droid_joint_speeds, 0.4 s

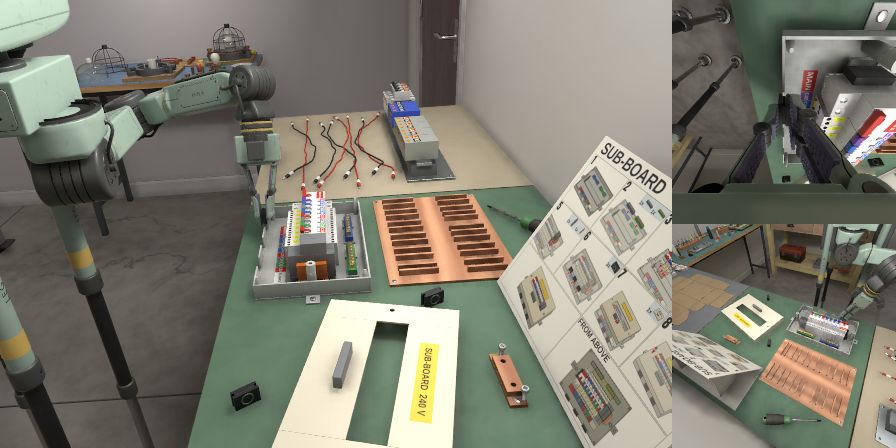R joints -99 87 74 132 -114 -93 54, 513 118 63, 0 -31 -95, 100 0 0, 12. Torso joints 616. Base. Camera 664 -850 527, -1 88 -47, 100 -3 -6

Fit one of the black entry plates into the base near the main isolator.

[0.02, 0.04, 0.03, 0.02, 0.07, -0.01, -0.03, 1.00, 0.000, 0.000, 0.000, 0.000]
